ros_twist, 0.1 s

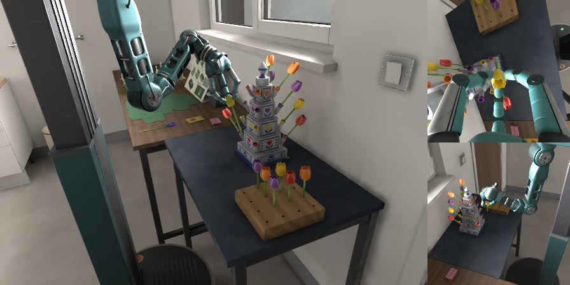R 391 44 284, 23 -32 -92, -70 60 -38, 25, tips 0 -20 152, 18 10 152, -18 11 152. Base. Camera 138 -882 608, 18 87 -46, 97 -23 -7

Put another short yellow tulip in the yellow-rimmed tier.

twist: {linear: {x: 0.030, y: 0.229, z: 0.049}, angular: {x: -0.07, y: -0.21, z: 0.33}}
gripper: {position: 0.010}
thumb: {thumb_x: 0.000, thumb_y: 0.000, thumb_z: 0.000}
index: {index_x: 0.000, index_y: 0.000, index_z: 0.000}
middle: {middle_x: 0.000, middle_y: 0.000, middle_z: 0.000}
cmd_vel: {linear: {x: 0.000, y: 0.000}, angular: {z: 0.00}}
